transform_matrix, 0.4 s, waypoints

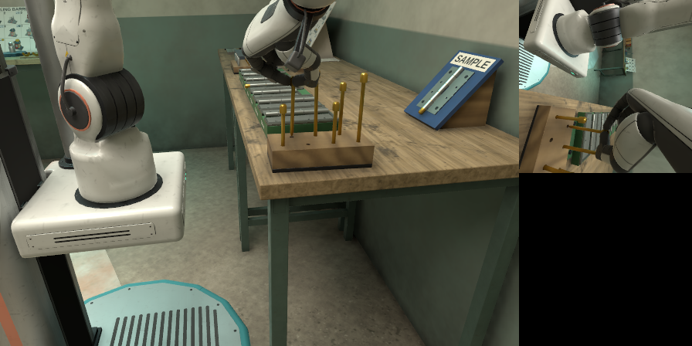R 416 -31 969, 48 52 -71, -72 70 2, 0, tips 25 53 154, 26 80 157, 9 63 91, -14 60 82, -31 59 74. Base. Camera 244 -710 1118, 13 89 -43, 99 -16 -2
matrix: -0.506 -0.715 0.482 0.416 -0.493 0.699 0.518 -0.031 -0.708 0.024 -0.706 0.969; gripper: 0.000; thumb: 0.025 0.053 0.154; index: 0.026 0.080 0.157; middle: 0.009 0.063 0.091; ring: -0.014 0.060 0.082; little: -0.031 0.059 0.074
base: 0.000 0.000 0.000

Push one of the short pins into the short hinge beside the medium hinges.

matrix: -0.506 -0.715 0.482 0.415 -0.493 0.699 0.519 -0.033 -0.708 0.024 -0.706 0.967; thumb: 0.025 0.056 0.153; index: 0.026 0.077 0.155; middle: 0.009 0.063 0.092; ring: -0.014 0.060 0.081; little: -0.030 0.058 0.074
